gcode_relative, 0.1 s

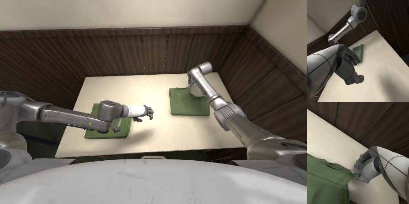R 752 -306 69, -17 1 -99, 98 -6 -17, 16, tips 16 34 134, 25 67 135, 6 67 136, -12 67 132. L 389 50 163, 8 -24 -97, -30 92 -26, 43, tips 14 -21 134, 25 -80 135, 6 -80 135, -11 -80 131. Base. Camera 127 2 762, 54 0 -84, 1 -100 0

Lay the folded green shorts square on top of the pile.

T1 G91 G1 X-9.3 Y-7.8 Z18.2 A0.0 B-2.1 C1.0 S16.3
T2 G91 G1 X0.0 Y0.0 Z0.0 A0.0 B0.0 C0.0 S42.9
